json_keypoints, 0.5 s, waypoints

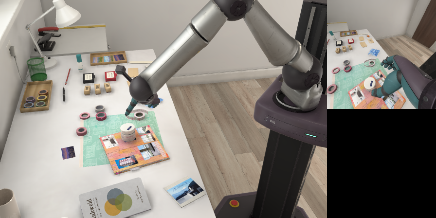R 283 -483 176, 0 -52 -85, -100 0 0, 82, tips 15 -2 124, 21 95 126, 4 95 126, -13 95 122, -28 96 107. Camera 1081 190 870, -68 -47 -56, -57 82 0
{"arm": {"points": [283.0, -420.1, 278.5, 334.2, -482.3, 176.0, 232.5, -482.8, 176.0], "thumb": [14.7, -1.8, 124.4], "index": [21.2, 94.8, 125.5], "middle": [3.8, 95.2, 125.7], "ring": [-12.6, 95.4, 121.9], "little": [-27.6, 95.6, 106.7]}}

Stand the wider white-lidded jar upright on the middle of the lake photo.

{"done": true}
